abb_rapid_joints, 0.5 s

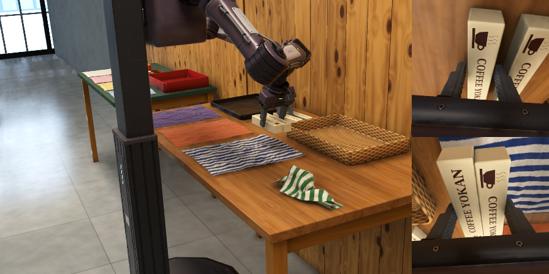R joints 18 44 -44 109 -73 -31 33, 350 -114 104, 0 34 -94, -100 0 0, 63. L joints 53 20 -72 38 -59 -4 12, 570 143 24, 4 -34 -94, 100 9 1, 40. Torso joints 879. Base. Camera -488 -1553 588, 36 88 -30, 92 -40 -6
T_ROB_R: MoveAbsJ [17.6,44.2,-44.0,108.6,-73.0,-30.9,33.1], vmax, fine, tool0;
T_ROB_R: g_MoveTo 63.3;
T_ROB_L: MoveAbsJ [53.4,19.8,-71.6,38.4,-59.2,-3.9,11.5], vmax, fine, tool0;
T_ROB_L: g_MoveTo 39.6;
Set_torso [879.4];
Set_base [0.0,0.0,0.0];

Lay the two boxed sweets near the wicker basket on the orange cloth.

T_ROB_R: MoveAbsJ [17.6,44.3,-43.9,108.8,-73.1,-30.8,33.2], vmax, fine, tool0;
T_ROB_R: g_MoveTo 60.6;
T_ROB_L: MoveAbsJ [54.0,25.0,-69.5,47.3,-62.7,-6.1,15.0], vmax, fine, tool0;
T_ROB_L: g_MoveTo 71.6;
Set_base [0.1,0.2,0.0];
